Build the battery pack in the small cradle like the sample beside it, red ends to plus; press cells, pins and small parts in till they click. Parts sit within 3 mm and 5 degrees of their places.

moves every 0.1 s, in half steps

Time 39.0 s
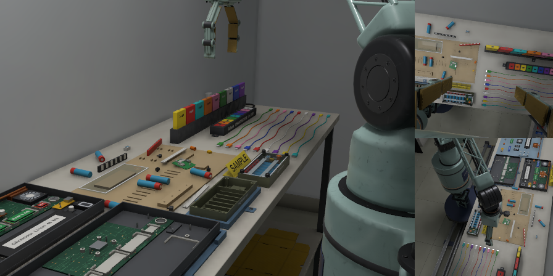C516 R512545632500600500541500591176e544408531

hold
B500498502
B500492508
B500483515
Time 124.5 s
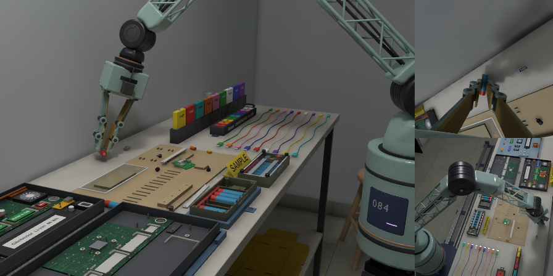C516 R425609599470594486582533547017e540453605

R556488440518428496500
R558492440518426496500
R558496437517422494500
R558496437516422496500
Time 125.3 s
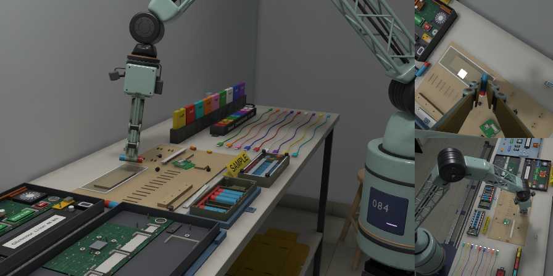C516 R451606572488599488485510598017e549445589

R557496435511422494500
R560496435510422493500
R560496435510422493500
R560496435510422493500
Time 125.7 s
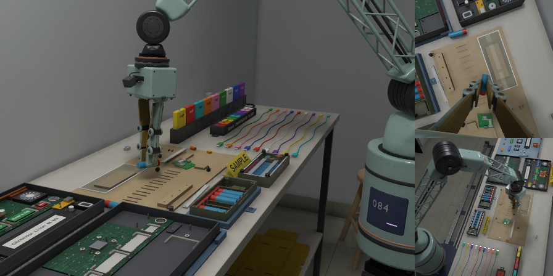C516 R464605557497600493432503573017e553442579

R560498435509424492500
R560498435507424490500
R560496435507422490500
R560496435507422490500
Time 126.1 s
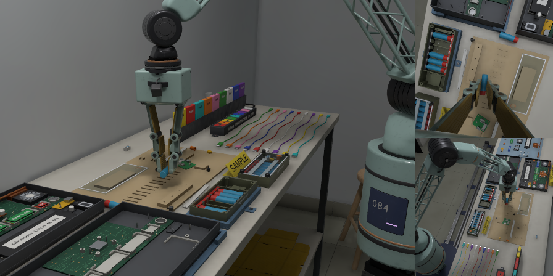C516 R477604543504600500403504522017e558441568

R561496434506424489500
R561496434506424489500
R561496434504424487500
R560496435506424486500
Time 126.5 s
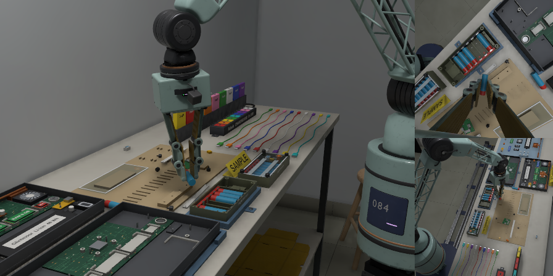C516 R491603528508599510408512464017e563440556

R557498435504426484500
R557498438504430484500
R550498448504440487500
R540498458503454489500
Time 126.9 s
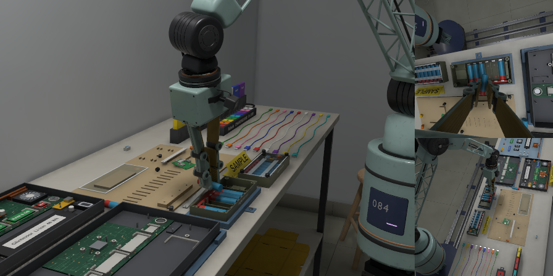C516 R503603515510597520441522423017e569441544

R527502470501466490500
R519508479500476492500
R511510486499486496500
R507512493499492499500
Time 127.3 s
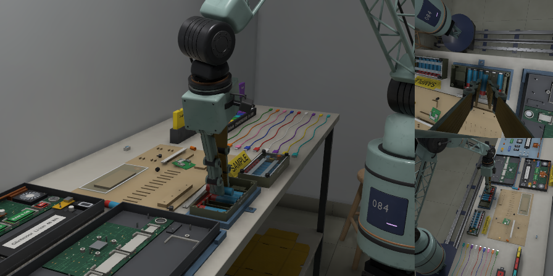C516 R507604510511597523459526413017e570442539

R503510497
R500510500
R500508500
R500506500
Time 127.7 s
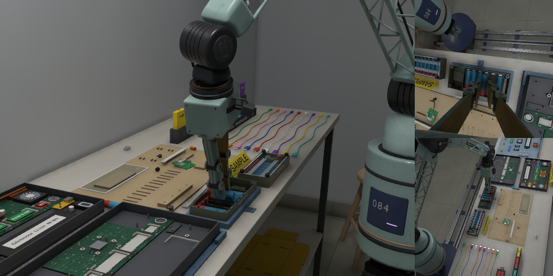C516 R508606510511597523460525412017e569443538

R500504500
hold
hold
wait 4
R500504500
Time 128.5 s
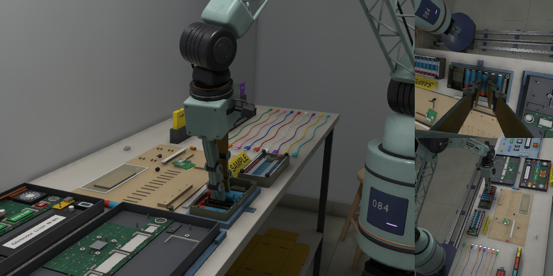C516 R508607510510597523460525412017e569443538

R500508500
R500512500
R500514500
R500516500
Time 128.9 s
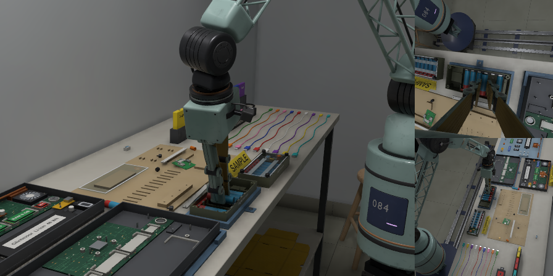C516 R508609510511597523460525412017e568444538

R500514500500500500510
R500508500500500500505
hold
hold
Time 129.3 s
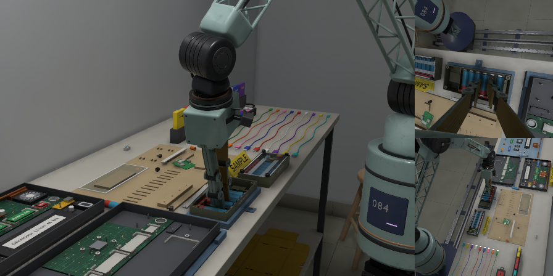C516 R508611510511597523460526412022e567445537

hold
hold
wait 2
R500488500499514501500
R500478500499532504478
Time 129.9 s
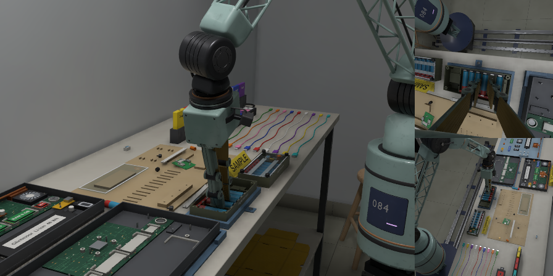C516 R508610510511597523456525414022e567445538

R500482503497554508500
R500494503496570513500
R501498504494576514500
R501498501494578514500
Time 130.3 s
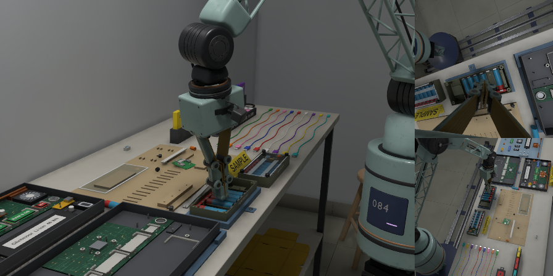C516 R508608510511598514419517445000e569441543

R501498501493578513500
R501498501493578513500
R501498504496578513500
R500500503496576513500
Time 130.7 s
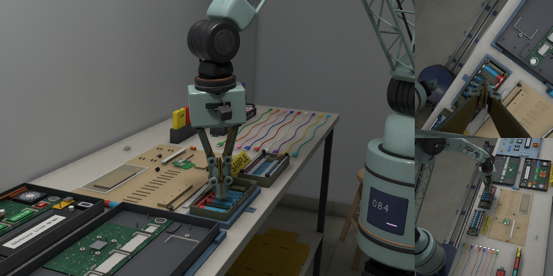C516 R508608511507600504400507501000e572437548

R501504501496568513500
R501510501496556510500
R500518500497532506500
R499524501500510503500
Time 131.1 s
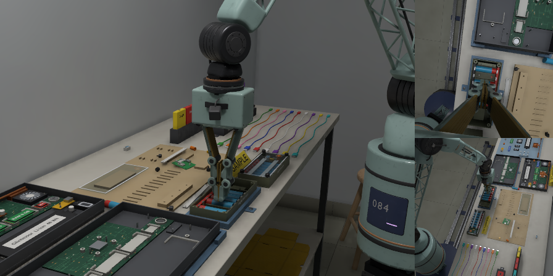C516 R509610511500600500409500541000e574435550

R499526499
R499532499
R499534499
hold
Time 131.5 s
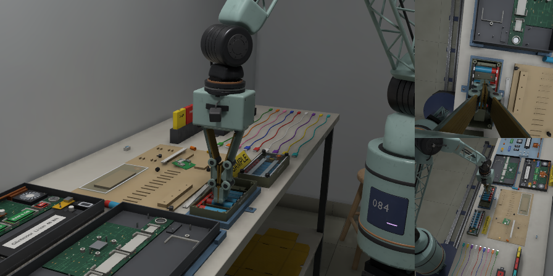C516 R509610511499600500409499542000e574435549

hold
R500516500
R497496503
R493476518500500500500
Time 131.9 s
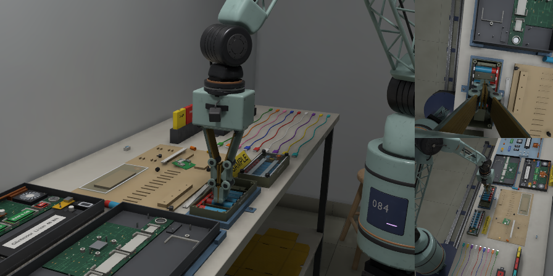C516 R508610511500600500409500542000e574435550

R486458542501502501540
R477468573501506504540
R468490596503508503540
R465500607504508504540
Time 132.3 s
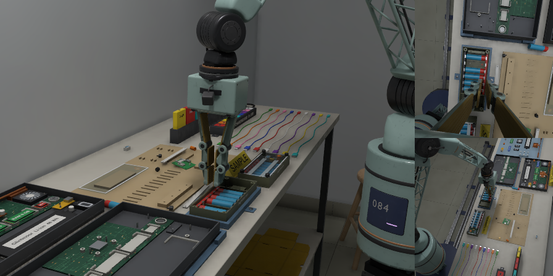C516 R503604526498600501411498545019e575431559

R464500606504508504528
R465498607506508506500
R464500609506508506500
R467498606507508507500
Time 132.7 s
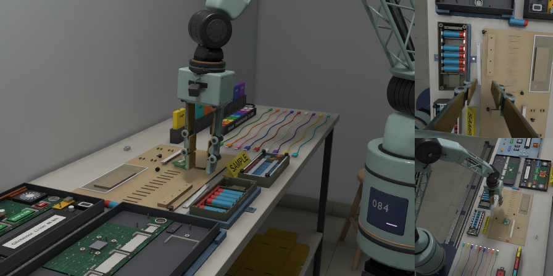C516 R496604550495600502414494551047e573429571

R464498606508510506500
R465498602507508504500
R467500595506508506500
R474500576506506506500
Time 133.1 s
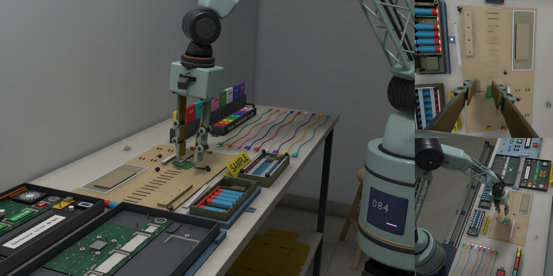C516 R488604572492600504418491556047e570429582

R480498559507504504500
R486502545507504504500
R490506532
R493510518
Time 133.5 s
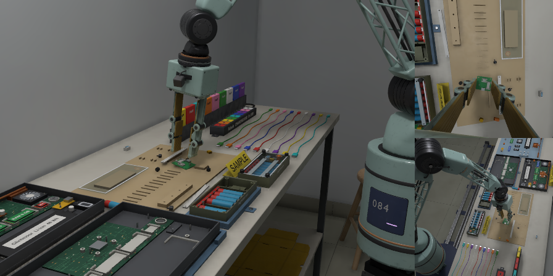C516 R485604583490599507420488558047e569430587

R494512508
R499512504
R500510503
R500506500
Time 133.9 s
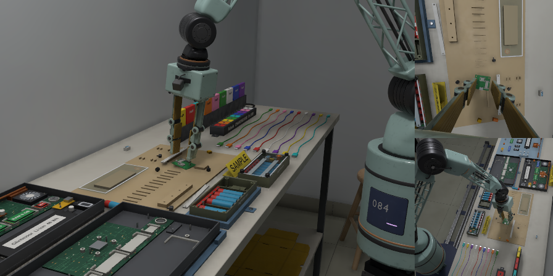C516 R484607584490599507419487558047e567431587

R500506500
R500504500
R500502500
hold
